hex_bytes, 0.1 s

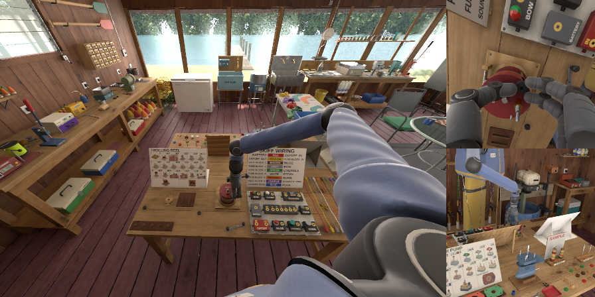R 70 831 565, 0 100 0, 17 0 -99, 13, tips 0 -18 158, 15 17 160, -15 17 160. Base. Camera 935, 0 63 77, 100 0 0

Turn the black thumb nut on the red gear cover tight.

8077FD7FE7FD801A45FFF8007F480780080C80280081380E800800800
